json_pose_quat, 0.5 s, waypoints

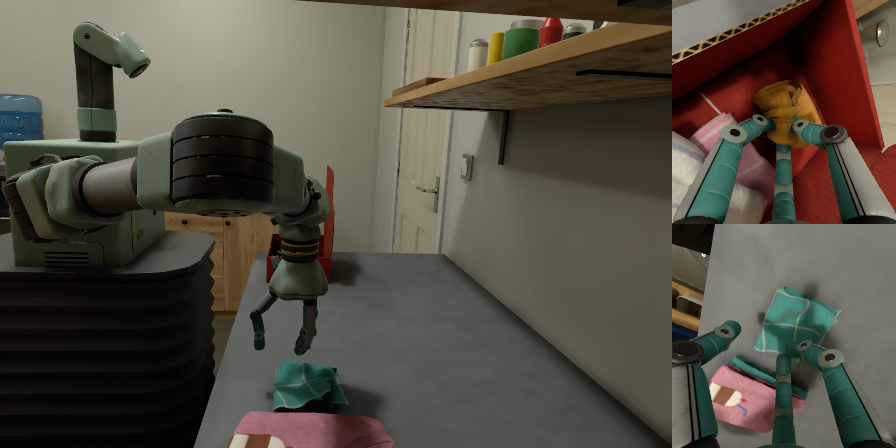R 399 -187 92, 0 0 -100, 100 -7 0, 38, tips 0 -61 146, 9 5 146, -9 5 147. L 406 591 32, 0 57 -82, 0 82 57, 10, tips 0 12 147, 13 -8 148, -10 -6 146. Base. Camera 386 -898 443, 10 98 -20, 100 -9 4
{"right": {"position": [0.399, -0.187, 0.092], "rotation": [0.002, -0.733, -0.680, 0.000], "gripper": 0.038, "thumb": [0.000, -0.061, 0.146], "index": [0.009, 0.005, 0.146], "middle": [-0.009, 0.005, 0.147]}, "left": {"position": [0.406, 0.591, 0.032], "rotation": [0.000, -0.001, -0.954, -0.299], "gripper": 0.010, "thumb": [0.000, 0.012, 0.147], "index": [0.013, -0.008, 0.148], "middle": [-0.010, -0.006, 0.146]}, "base": [0.000, 0.000, 0.000]}

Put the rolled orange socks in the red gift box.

{"right": {"position": [0.400, -0.187, 0.091], "rotation": [0.003, -0.733, -0.680, 0.000], "thumb": [0.000, -0.061, 0.147], "index": [0.008, 0.005, 0.147]}, "left": {"position": [0.406, 0.593, 0.029], "rotation": [-0.002, -0.001, -0.956, -0.292], "gripper": 0.000, "thumb": [0.000, 0.001, 0.143], "index": [-0.001, 0.001, 0.141], "middle": [0.001, 0.001, 0.140]}}
